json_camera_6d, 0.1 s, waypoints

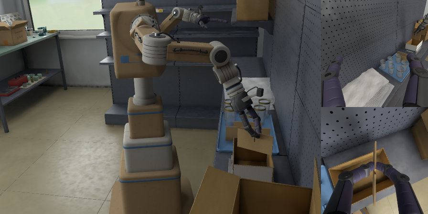R 326 89 1115, 46 89 -1, -60 30 -74, 0, tips 0 -6 145, 0 7 146. L 306 -453 1834, 59 40 -70, -81 36 -47, 126, tips 0 75 146, 0 -74 147. Base. Camera 723, -5 -92 -38
{"right": {"position": [0.326, 0.089, 1.115], "rotation": [0.654, -0.349, -0.671, -0.601, 0.299, -0.741], "gripper": 0.000, "thumb": [0.000, -0.006, 0.145], "index": [0.000, 0.007, 0.146]}, "left": {"position": [0.306, -0.453, 1.834], "rotation": [-0.059, -0.844, -0.534, -0.806, 0.356, -0.474], "gripper": 0.126, "thumb": [0.000, 0.075, 0.146], "index": [0.000, -0.074, 0.147]}, "base": [0.000, 0.000, 0.000]}

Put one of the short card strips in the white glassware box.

{"right": {"position": [0.324, 0.105, 1.124], "rotation": [0.655, -0.349, -0.670, -0.599, 0.301, -0.742], "gripper": 0.000, "thumb": [0.000, 0.015, 0.133], "index": [0.000, -0.024, 0.126]}, "left": {"position": [0.307, -0.453, 1.834], "rotation": [-0.060, -0.844, -0.533, -0.806, 0.356, -0.474], "gripper": 0.126, "thumb": [0.000, 0.075, 0.146], "index": [0.000, -0.074, 0.147]}, "base": [0.001, 0.000, 0.000]}
